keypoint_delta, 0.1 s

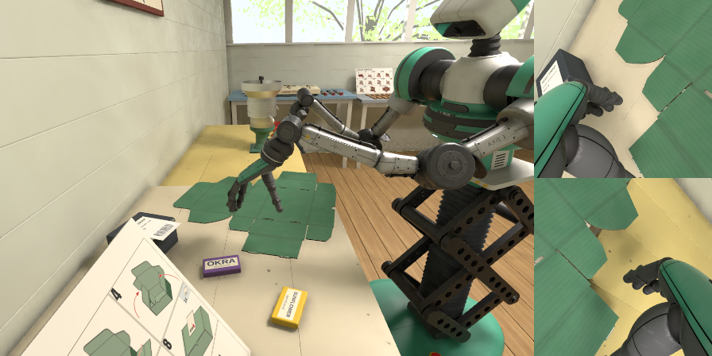R 76 374 1101, 24 97 10, -97 23 10, 96, tips 15 -12 123, 21 106 124, 4 106 125, -13 107 122, -28 104 102. L -29 370 677, 7 99 -15, 92 -12 -37, 96, tips 15 12 123, 21 -106 124, 4 -106 125, -12 -107 122, -28 -104 102. Base. Camera 470, -1 40 92, 100 1 0

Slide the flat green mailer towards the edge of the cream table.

R499500497501499501501500501t500500500i500500500m500500500r500500500l500500500 L500501497499500501499500501 B500501500
